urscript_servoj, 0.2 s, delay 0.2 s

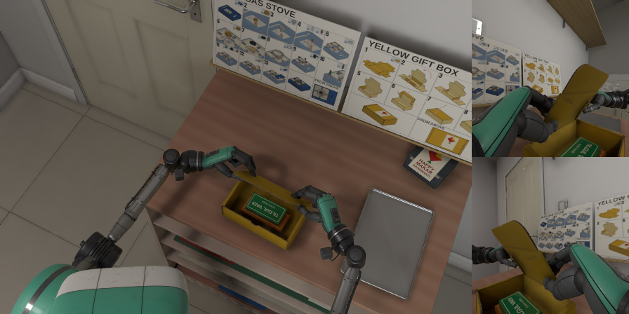R joints 31 21 -8 78 105 -54 -39, 603 -119 122, 12 87 -49, 76 23 61, 3, tips 14 39 123, 24 59 125, 6 55 122, -10 43 56, -22 42 51. L joints 41 13 -15 64 107 -58 -45, 615 32 123, -2 -89 -45, -71 33 -62, 2, tips 16 -39 123, 23 -59 125, 6 -55 124, -10 -43 56, -22 -42 51. Torso joints 241. Base. Camera -11 -256 1437, 44 23 -87, 44 -90 -2
servoj([0.5355, 0.3747, -0.1424, 1.3544, 1.8345, -0.9453, -0.6834]) # right
rq_move(248) # right
set_thumb([0.014, 0.039, 0.123]) # right
set_index([0.024, 0.059, 0.125]) # right
set_middle([0.006, 0.055, 0.122]) # right
set_ring([-0.010, 0.043, 0.056]) # right
set_little([-0.022, 0.042, 0.051]) # right
servoj([0.7140, 0.2258, -0.2662, 1.1203, 1.8690, -1.0154, -0.7905]) # left
rq_move(249) # left
set_thumb([0.016, -0.039, 0.123]) # left
set_index([0.023, -0.059, 0.125]) # left
set_middle([0.006, -0.055, 0.124]) # left
set_ring([-0.010, -0.043, 0.056]) # left
set_little([-0.022, -0.042, 0.051]) # left
set_torso([0.241])
set_base([0.000, 0.000, 0.0000])

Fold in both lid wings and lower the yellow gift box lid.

servoj([0.4979, 0.2691, -0.0480, 1.2694, 1.9597, -1.0317, -1.0048]) # right
rq_move(255) # right
set_thumb([0.012, 0.053, 0.117]) # right
set_index([0.023, 0.050, 0.123]) # right
set_middle([0.006, 0.051, 0.121]) # right
set_ring([-0.010, 0.044, 0.055]) # right
set_little([-0.021, 0.041, 0.052]) # right
servoj([0.7433, 0.1664, -0.2057, 0.9717, 1.9526, -1.1631, -1.1001]) # left
rq_move(255) # left
set_thumb([0.015, -0.041, 0.123]) # left
set_index([0.024, -0.058, 0.125]) # left
set_little([-0.021, -0.042, 0.051]) # left
set_base([0.000, 0.000, -0.0003])
